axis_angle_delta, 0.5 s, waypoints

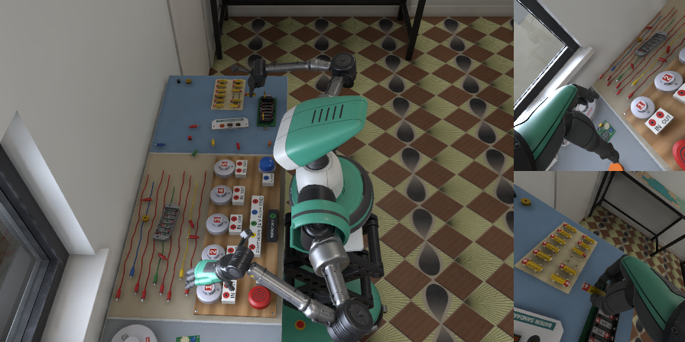R 314 -620 92, 16 10 -98, 1 -99 -10, 2, tips 15 34 124, 16 58 125, 6 44 64, -10 41 58, -22 41 52. L 359 375 246, 0 0 -100, -97 26 0, 96, tips 15 12 123, 21 -106 124, 4 -106 125, -13 -107 122, -28 -104 102. Base. Camera 144 1052 1563, 6 -64 -77, -100 -6 -4

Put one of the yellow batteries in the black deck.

right position: -7.0 6.9 -1.2; rotation: 0.88 -0.48 0.02 7.5; gripper: 0.0; thumb: 0.2 1.4 -0.5; index: 0.2 -1.2 -0.4; middle: 0.0 0.1 -0.1; ring: -0.1 0.2 -0.2; little: 0.0 0.1 -0.1
left position: 0.0 0.0 0.0
base: 0.0 0.0 0.0
